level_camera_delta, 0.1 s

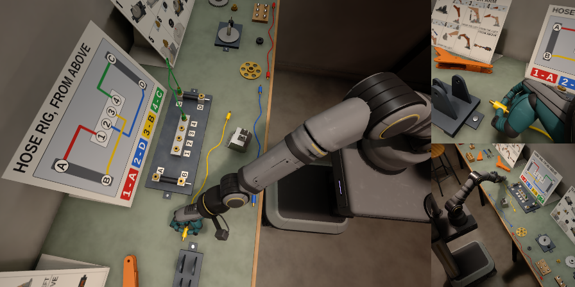R -76 643 0, -11 84 -53, -98 0 20, 2, tips 16 27 90, 15 47 91, 6 38 53. Base. Camera 1476, 1 92 38, 100 -1 0

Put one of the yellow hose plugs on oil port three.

R507467512511497501498t501511495i502491495m500500501
